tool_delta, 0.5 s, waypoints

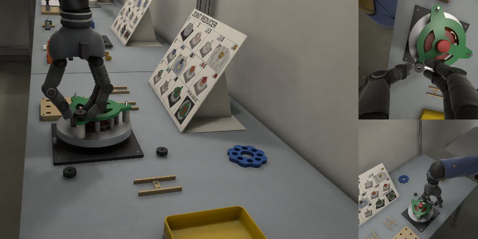R -190 331 758, 0 100 0, 86 0 52, 27, tips 0 -25 177, 15 24 178, -15 24 178. Base. Camera 450, 3 41 91, 100 -8 0

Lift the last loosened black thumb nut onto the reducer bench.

R501500500500501552475t500509498i500493500m500492499 B500500500
